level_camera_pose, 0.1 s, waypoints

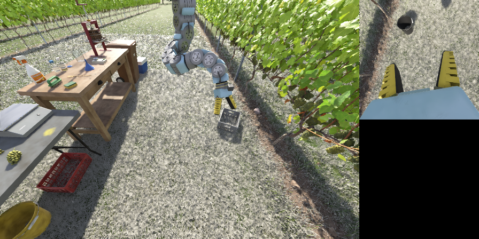R 265 445 511, 25 83 -50, -90 -1 -44, 92. Base. Camera 1557, 1 70 71, 100 -2 0
R566611378525583450410499456092 B500500500

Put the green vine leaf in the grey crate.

R566611378525583450410500455092 B584511670
